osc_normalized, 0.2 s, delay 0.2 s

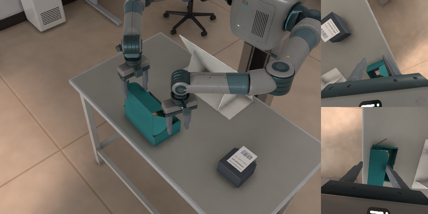R 733 -165 224, 0 0 -100, -99 16 0, 90. L 743 101 212, 0 0 -100, 91 -40 0, 63. Base. Camera 1396 643 1285, -48 -47 -75, -71 71 1

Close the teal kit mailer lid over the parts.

[-0.011, 0.009, -0.010, -0.005, -0.021, 0.014, -0.04, 0.000, 0.000, 0.000, 0.000, 0.000, 0.000, 0.02, 0.000, 0.000, 0.000]
